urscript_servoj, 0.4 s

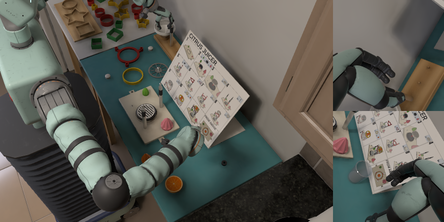R joints 4 92 -18 110 117 -46 -18, 392 -398 993, 0 1 -100, 76 65 0, 65, tips 12 0 104, 17 78 106, 4 78 105. L joints 98 51 -119 80 93 -24 46, 611 206 992, 0 0 -100, -94 33 0, 28, tips 13 -19 105, 18 -60 105, 3 -59 105. Torso joints 332. Base. Camera 33 -878 1999, 28 52 -81, 88 -48 -1
servoj([0.0704, 1.6079, -0.3179, 1.9122, 2.0427, -0.7994, -0.3228]) # right
rq_move(48) # right
set_thumb([0.012, 0.000, 0.104]) # right
set_index([0.017, 0.078, 0.106]) # right
set_middle([0.004, 0.078, 0.105]) # right
servoj([1.7098, 0.8932, -2.0818, 1.3903, 1.6163, -0.4146, 0.8048]) # left
rq_move(167) # left
set_thumb([0.013, -0.019, 0.105]) # left
set_index([0.018, -0.060, 0.105]) # left
set_middle([0.003, -0.059, 0.105]) # left
set_torso([0.332])
set_base([0.000, 0.000, 0.0000])

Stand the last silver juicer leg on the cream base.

servoj([0.0701, 1.6053, -0.3189, 1.9099, 2.0432, -0.8001, -0.3253]) # right
rq_move(49) # right
set_thumb([0.013, 0.000, 0.104]) # right
set_middle([0.004, 0.079, 0.106]) # right
servoj([1.4803, 0.8321, -1.6469, 0.9292, 2.2102, -0.7400, -0.0726]) # left
rq_move(166) # left
set_middle([0.003, -0.059, 0.106]) # left
set_base([0.000, 0.000, -0.0002])
